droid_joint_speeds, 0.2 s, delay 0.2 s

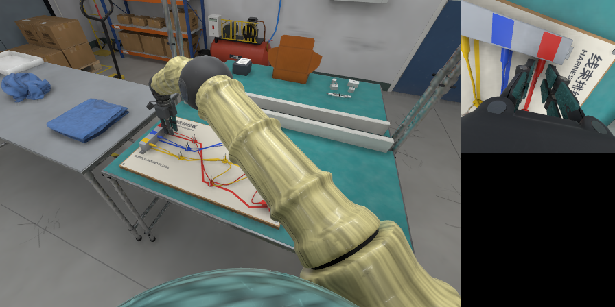R joints 106 -21 8 42 -1 -61 146, 955 152 38, 2 2 -100, 84 -54 0, 24. Torso joints 628. Camera 130 -13 661, 69 -11 -71, -16 -99 0

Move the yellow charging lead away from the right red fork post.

[0.17, 0.01, 0.04, 0.13, 0.03, -0.03, -0.01, 0.79, 0.000]
